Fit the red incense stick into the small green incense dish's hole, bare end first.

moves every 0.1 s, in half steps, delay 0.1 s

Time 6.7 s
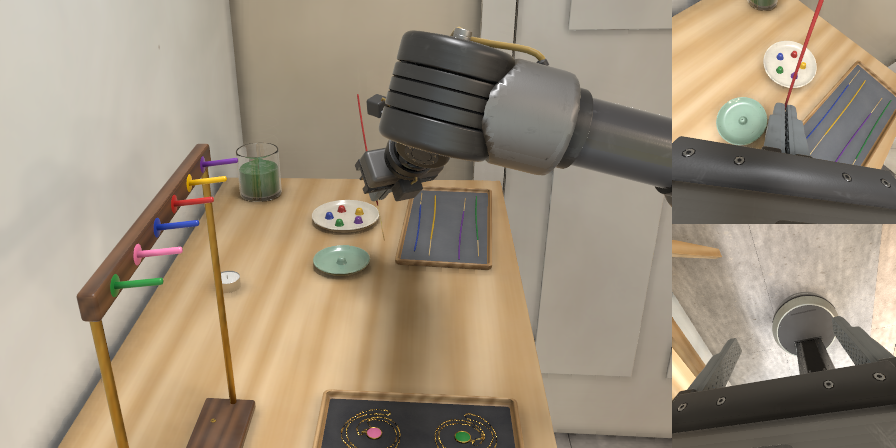C526 R669583497500600500599500489110e722505458 L509614510465562570590501544002e523544405

L451504477548472525500
R501500501 L457510479542474525500
L464516483531478520500
L475520488519486515500
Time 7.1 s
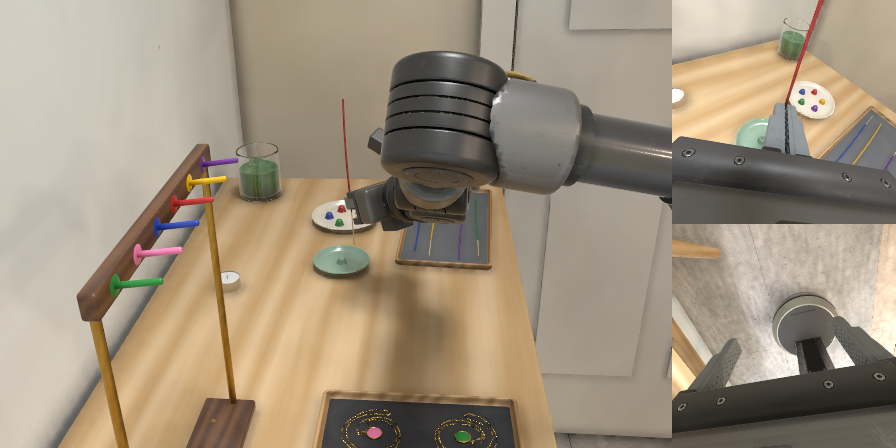C526 R669583497500600500599500489110e722505458 L500615506445535576581499559002e521550403

L486516495510492509500
hold
L500500500
hold
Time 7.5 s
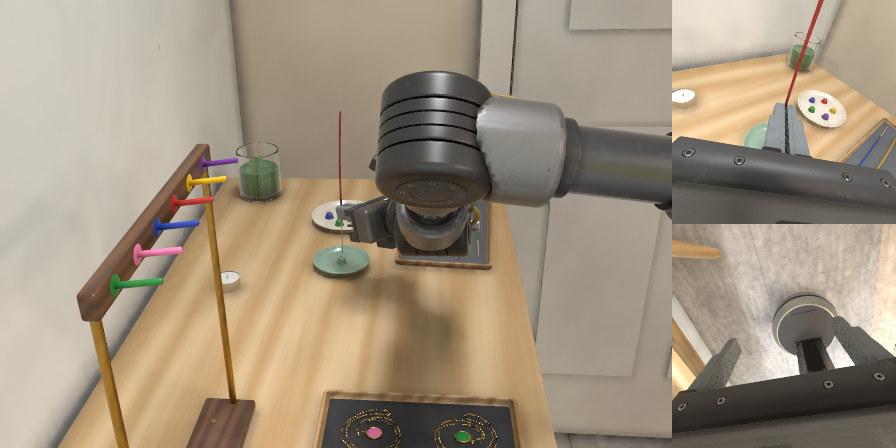C526 R669583497500600500599500489110e722505458 L498617505441529575578500562002e520553405

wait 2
L497504500
L494508500
L496508502
hold
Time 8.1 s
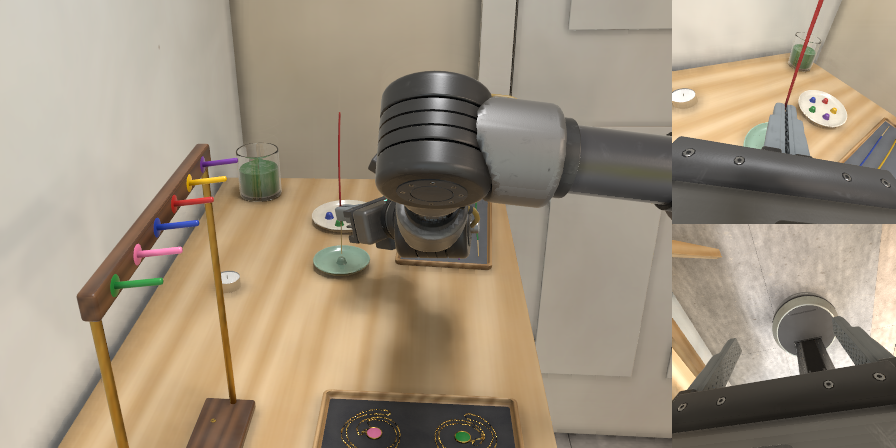C526 R669583497500600500599500489110e722505458 L498618505441529575578500562001e520554406

hold
L501500499
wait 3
L501502499
hold
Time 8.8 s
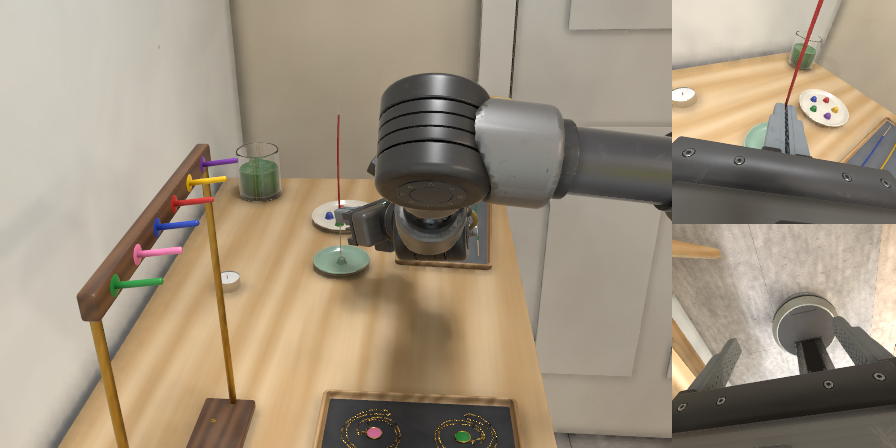C526 R669583497500600500599500489110e722505458 L498619505441529575579500562001e520554406

hold
hold
L503502500
L503504500
hold
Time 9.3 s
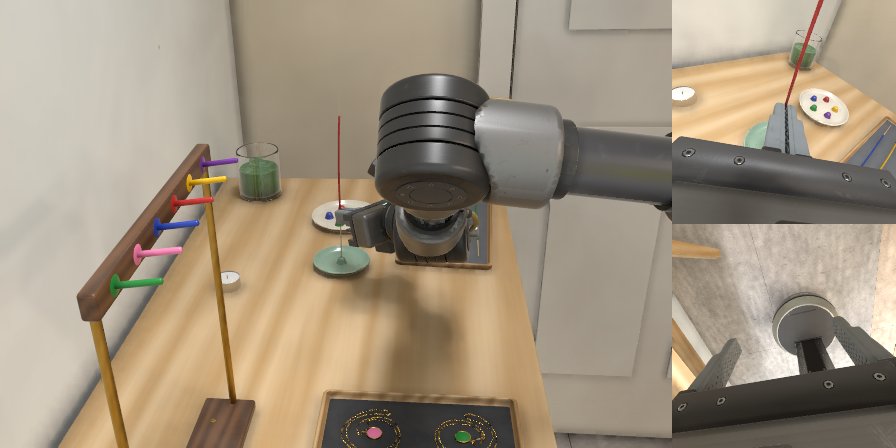C526 R669583497500600500599500489110e722505458 L498619505441529575579500562001e520554406

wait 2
L500500500
hold
L500502500
L500506500
L501510499
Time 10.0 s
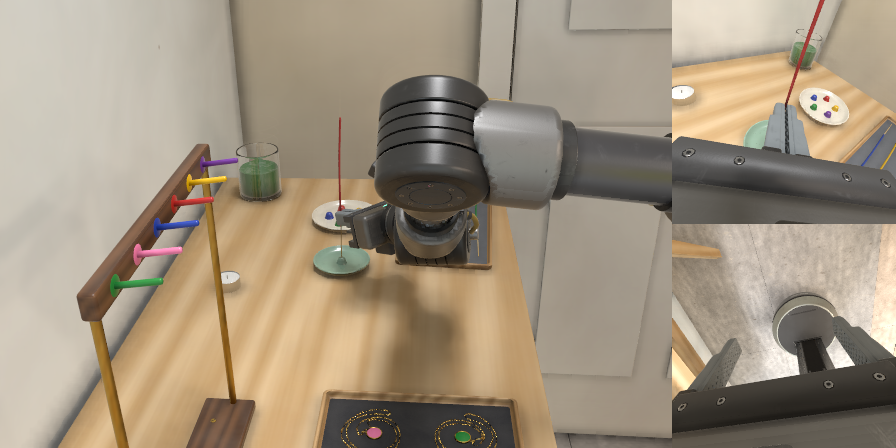C526 R669583497500600500599500489110e722505458 L498620505441529575579500562001e520555407

L501510499
L500508500
hold
hold
